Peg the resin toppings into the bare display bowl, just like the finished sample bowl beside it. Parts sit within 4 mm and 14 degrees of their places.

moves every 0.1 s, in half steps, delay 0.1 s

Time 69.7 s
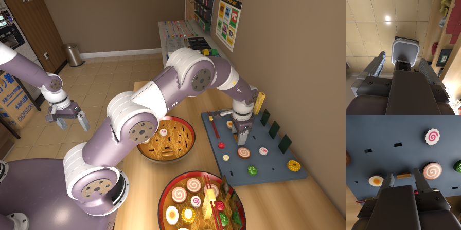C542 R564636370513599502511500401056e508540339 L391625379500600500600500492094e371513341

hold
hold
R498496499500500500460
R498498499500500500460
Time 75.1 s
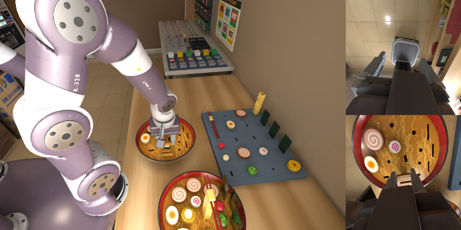C542 R489621352499599514599500511039e463506317 L391625379500600500600500492094e371513341

R501508498
R500508500500500500500
R498508499
R498510499
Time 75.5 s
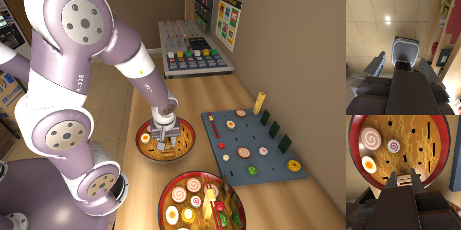C542 R489623352498599514599500510039e465507318 L391625379500600500600500492094e371513341

R498510499
R500510500
R500508500
R498504499
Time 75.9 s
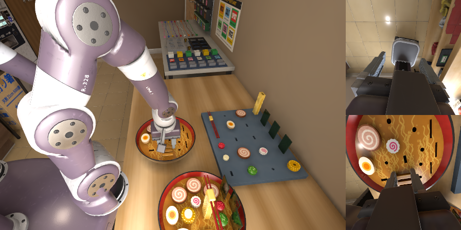C542 R489625352498599514599500510039e466508320 L390625379500600500600500492094e371513341

R498504499
hold
hold
R500498500
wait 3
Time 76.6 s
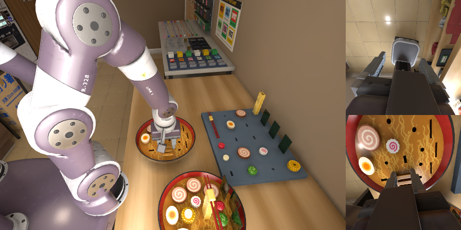C542 R489625352498599514599501510039e466508319 L390625379500600500600500492094e371513341

R500498500500500500510
R500498500500500500507
R498500499
hold
R498492499
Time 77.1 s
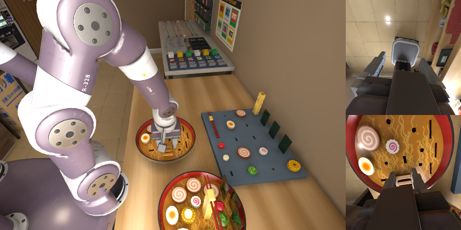C542 R490625353498599514599501510046e467508320 L391625379500600500600500492094e371513341

R499476497
R504460500501500498500
R520444509503500499500
R541440521504500500504
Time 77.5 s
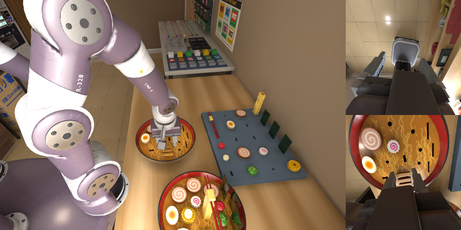C542 R491619353499599515599500510046e462505315 L391625379500600500600500492094e371513341

R568456534506500501500
R586476544506500501500
R593492548506500501500
R596502549509500500500
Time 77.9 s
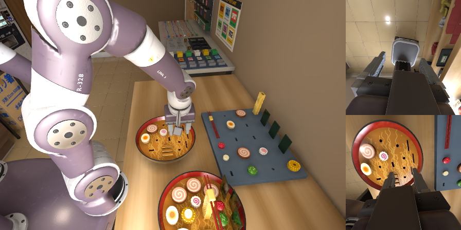C542 R504611360498598518599501510050e467506317 L390625379500600500600500492094e371513341

R595510547510500499500
R594514546508500498500
R591518547508500498500
R591522547510500499500
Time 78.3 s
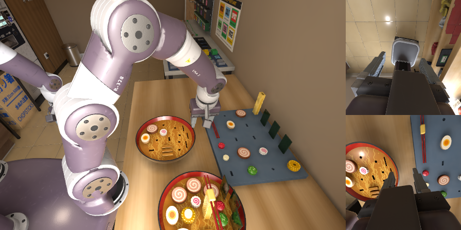C542 R527613372497597524599501511050e487516328 L391625379500600500600500492094e371513341

R591526547510500499500
R589528546510502499500
R587530545510502499500
R582532542508500498500
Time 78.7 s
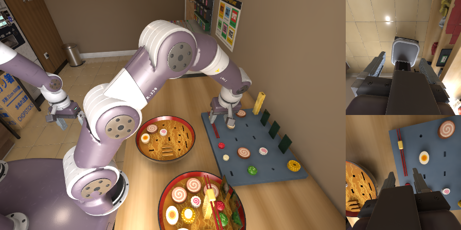C542 R545619381496596529599501511050e498526333 L391625379500600500600500492094e371513341

R568534534506500497500
R546532524505500498500
R521530512
R503524502
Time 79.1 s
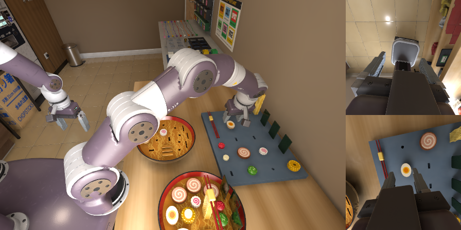C542 R560626389496594533599501511050e509541337 L391625379500600500600500492094e371513341

R498512499
hold
hold
hold
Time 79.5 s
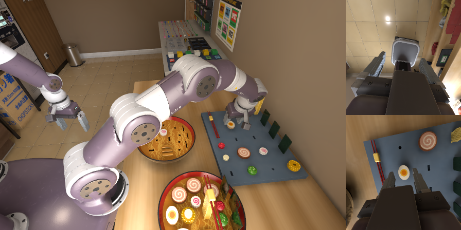C542 R561630389496594534599500511050e510543338 L391625379500600500600500492094e371513341

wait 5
R497496498
hold
hold
R499506497
R499514497500498500500
